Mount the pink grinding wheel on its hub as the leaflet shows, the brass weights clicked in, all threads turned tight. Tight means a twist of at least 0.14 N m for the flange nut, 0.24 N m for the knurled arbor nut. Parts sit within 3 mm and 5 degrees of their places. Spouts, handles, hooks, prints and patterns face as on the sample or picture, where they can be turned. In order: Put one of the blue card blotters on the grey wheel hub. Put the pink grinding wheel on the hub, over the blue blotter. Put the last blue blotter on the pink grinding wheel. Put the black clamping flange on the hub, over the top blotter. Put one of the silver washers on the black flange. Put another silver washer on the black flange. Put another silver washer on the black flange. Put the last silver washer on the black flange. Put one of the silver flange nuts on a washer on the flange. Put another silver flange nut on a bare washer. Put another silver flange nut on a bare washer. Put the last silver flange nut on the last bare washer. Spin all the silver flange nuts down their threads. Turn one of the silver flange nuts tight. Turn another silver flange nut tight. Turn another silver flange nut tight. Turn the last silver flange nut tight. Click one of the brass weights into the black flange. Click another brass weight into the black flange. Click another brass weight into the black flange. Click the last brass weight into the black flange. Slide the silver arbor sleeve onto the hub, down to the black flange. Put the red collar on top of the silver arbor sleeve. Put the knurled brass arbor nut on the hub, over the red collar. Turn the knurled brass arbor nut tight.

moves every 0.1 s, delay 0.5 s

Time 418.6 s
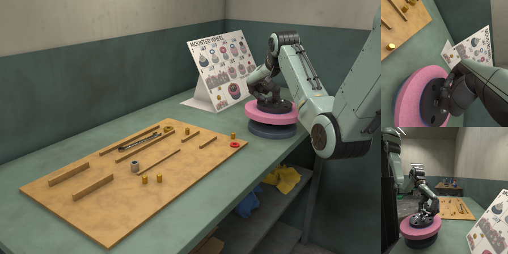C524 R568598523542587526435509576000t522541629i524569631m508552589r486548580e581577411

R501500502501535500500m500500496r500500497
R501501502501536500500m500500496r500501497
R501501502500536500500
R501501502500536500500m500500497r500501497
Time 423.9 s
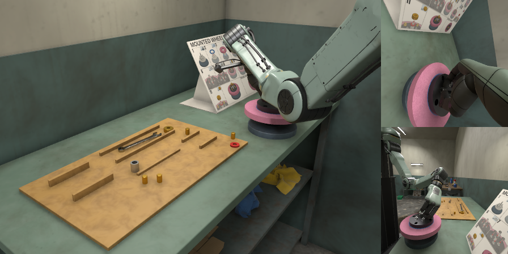C524 R569598522542587474540508591000t520542630i525567631m508554576r486551568e566563430

R500502498499460500500t500499500
R500501499500461500500t500499500i500502500
R500501499500463501500t500498500i500502500
R500501498500463501500t501494499i500506499m500499502r500499502
R500501498501464500500t501496499i499507499m500499506r500497507
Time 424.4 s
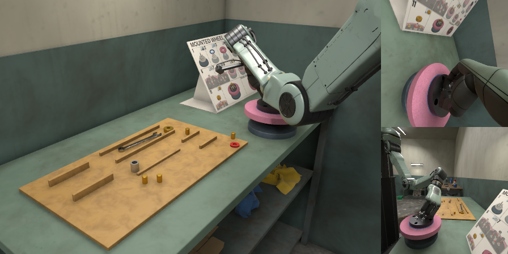C524 R569598523545587479528508596000t520542630i524567631m508554576r486552567e567566427

R500500499501471500500t501499499m500500507r500497508
R500500500500485501500t501502500m500500507r500498508
R501501501500495501500t501502500i500499500m500500507r500499506
Rt502502500i500498500m500499506r500500504
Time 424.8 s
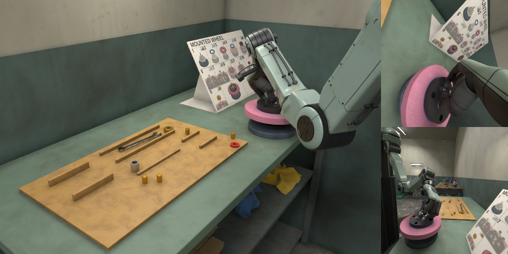C524 R569598523549587507470509595002t520540630i524569631m508554576r486552567e576575415

hold
hold
Ri500499500
hold
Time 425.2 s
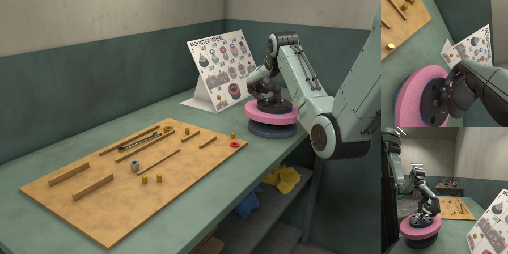C524 R568598523542587526436509576008t521538629i524576630m508553583r486549575e581577411

hold
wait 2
Rt502499501
hold
hold
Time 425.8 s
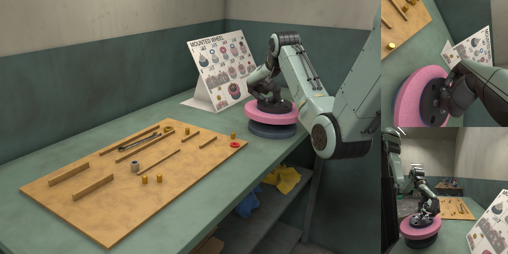C524 R568598524542587526435509575004t522540628i524574630m508552589r486549579e581577411

R499502499499500500500
Rt501499500
Rt501498500
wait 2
Rt501501501i500498500
Rt500504500i500495500
Ri501495500
Rt500504500i501495500
Rt500498500i500495500
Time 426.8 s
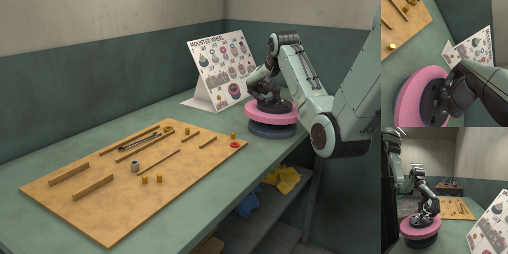C524 R568598523542587525435510575004t522539628i524574630m508552589r486549579e581577412

Rt501502498i501497498
R501501501500503500500m500500499r500500499
R501501501500515500500t501506498i501496497m500500498r500500498
R500501501500527500500t500504499i500496498m500500497
R500501501500533500500r500500498
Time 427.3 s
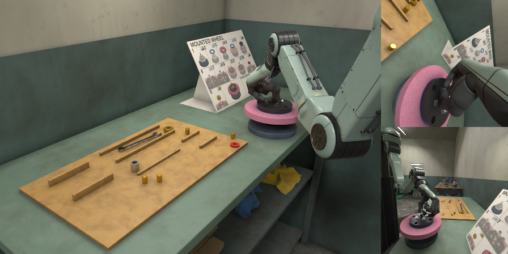C524 R568598523542587526435509575000t522542629i525569631m508552589r486549579e581577411

R500501502500535500500
R501501502500536499500
R501501502500536499500t501505499i501495498m500500499
R502501502500535499500
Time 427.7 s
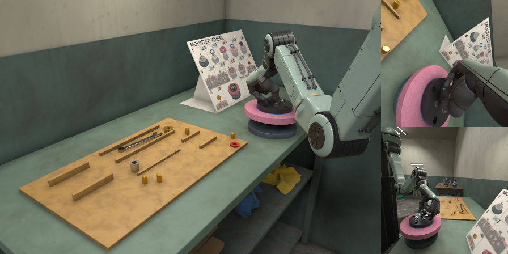C524 R568598523545587518448509585000t522542628i525569630m508553588r486549578e580577412

R502501502500533500500
R501501501501521500500t502507498i501495498r500500499
R501501500500508499500
R501501500t502508497i501494497m500500499
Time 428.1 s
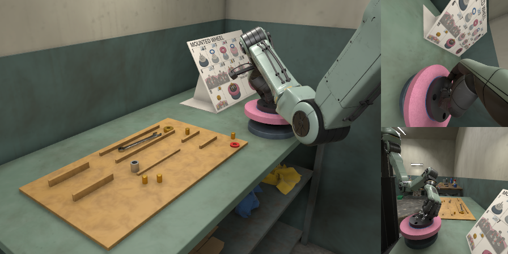C524 R569598523548587492499509600000t522541628i524569630m508552586r486549576e573572419

R501501501500499500500t501508496i501493496
Rt501509496
R500500500500500500500i501492496r500501499
hold
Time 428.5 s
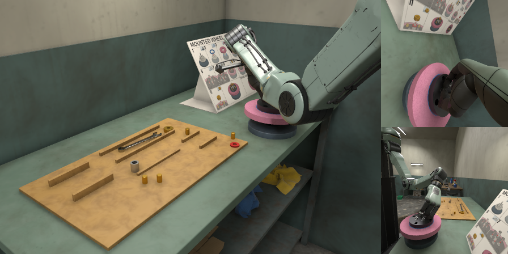C524 R569598522542587475538508592000t521541629i525568631m508553585r486549576e567564429

Rt501510496i502491495m500500499
hold
Rt501511495i502489494r500500499
R501501501t501506498i501494497
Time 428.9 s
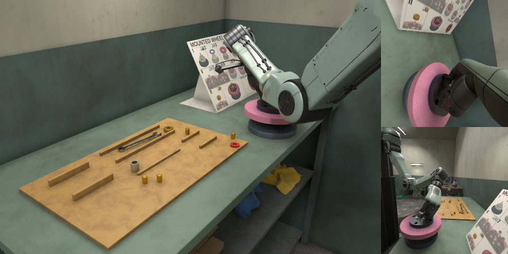C524 R569598522542587475538508592000t522541629i524568631m508553585r486549576e566564429

R501502501500499501500t500499500i500499500m500500501r500500501
R500502501500489501500i500501500r500500501
R500502500500473500500t500499500
R500502498500463500500t500499500i500502500
R500501498500461500500t500499500i499502500
